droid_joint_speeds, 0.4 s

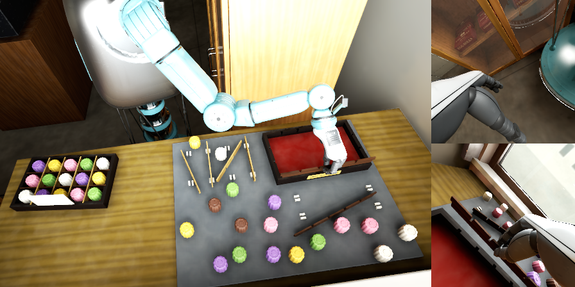R joints 28 33 20 76 -17 -95 66, 412 -652 909, -1 -5 -100, -16 -99 5, 0, tips 15 40 125, 21 55 126, 4 54 126. L joints -26 18 -7 54 62 -7 -44, 41 350 505, -34 0 -94, -94 0 34, 96, tips 15 12 123, 21 -106 124, 4 -106 125. Torso joints 352. Base. Camera -28 -929 1642, 19 56 -81, 91 -40 -6

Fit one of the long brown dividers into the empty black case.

[0.08, -0.23, -0.23, 0.07, -0.20, -0.27, 0.35, 1.00, 0.000, 0.000, 0.000, 0.000, 0.000, 0.000, 0.000, 0.000, 0.000, 0.01, 0.01, -0.02, -0.01, 0.02, 0.01, -0.01, 0.00, 0.000, 0.000, 0.000, 0.000, 0.000, 0.000, 0.000, 0.000, 0.000, 0.002, 0.000, 0.000, 0.000]
